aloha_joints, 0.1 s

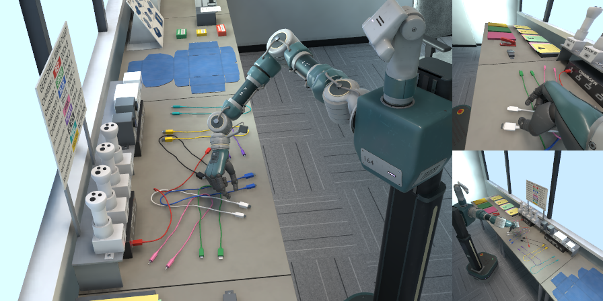R joints 68 107 -108 103 -31 41 118, 290 -404 75, -17 42 -89, 93 37 0, 17, tips 15 25 124, 15 69 125, 6 44 74, -10 40 66, -22 40 59. Torso joints 672. Base. Camera 1038 721 1168, -45 -69 -57, -82 58 -5
[1.192, 1.861, -1.882, 1.796, -0.538, 0.721, 2.061, 0.18, 0.015, 0.025, 0.124, 0.015, 0.069, 0.125, 0.006, 0.044, 0.074, -0.010, 0.040, 0.066, -0.022, 0.040, 0.059, 0.672, 0.000, 0.000, 0.000]

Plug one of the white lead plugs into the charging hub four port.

[1.192, 1.814, -1.916, 1.728, -0.532, 0.848, 1.908, 0.18, 0.015, 0.024, 0.124, 0.015, 0.069, 0.125, 0.006, 0.044, 0.074, -0.010, 0.040, 0.066, -0.022, 0.040, 0.059, 0.672, 0.000, 0.000, 0.000]
